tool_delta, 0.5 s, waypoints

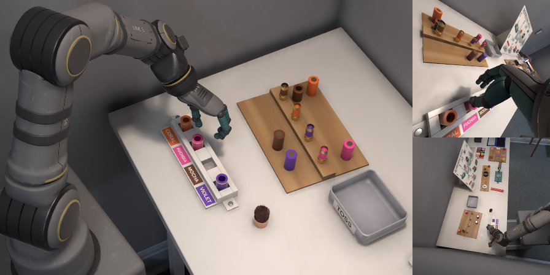R 12 1042 806, 0 100 0, 87 0 -48, 30, tips 13 18 105, 21 60 105, 5 61 105. Base. Camera 1107, 1 80 60, 100 -1 0

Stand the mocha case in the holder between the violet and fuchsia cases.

R631590472500501498501t500499500i499500500m500500500 B500500500
